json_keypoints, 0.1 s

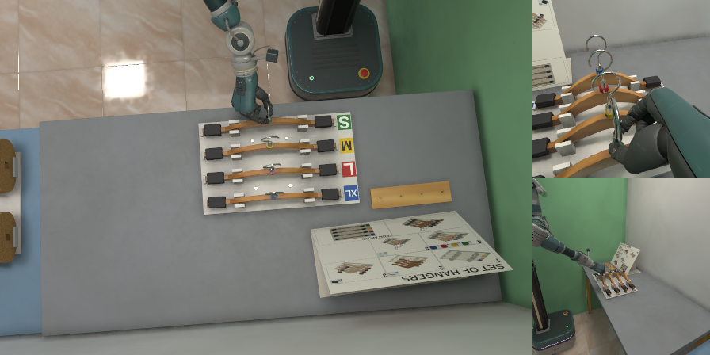R 458 -328 920, 33 50 -80, 85 -53 2, 1, tips 15 34 124, 16 56 125, 7 45 63, -10 43 56, -22 42 51. Base. Camera 782 -352 2119, -13 1 -99, 9 100 -1
{"arm": {"points": [418.7, -387.1, 1017.0, 449.0, -322.0, 920.2, 467.0, -333.3, 920.6], "thumb": [14.8, 34.3, 123.7], "index": [16.3, 56.2, 124.8], "middle": [6.8, 44.9, 63.1], "ring": [-10.3, 42.7, 55.8], "little": [-22.0, 42.1, 51.2]}, "base": [0.0, 0.0, 0.000]}

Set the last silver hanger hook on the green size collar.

{"arm": {"points": [418.6, -387.1, 1011.1, 449.3, -322.2, 914.4, 466.5, -333.1, 914.7], "thumb": [16.1, 46.9, 119.8], "index": [17.8, 44.0, 120.0], "middle": [6.8, 44.9, 63.0], "ring": [-10.5, 43.0, 55.4], "little": [-21.3, 41.1, 51.9]}, "base": [0.0, 0.1, 0.000]}
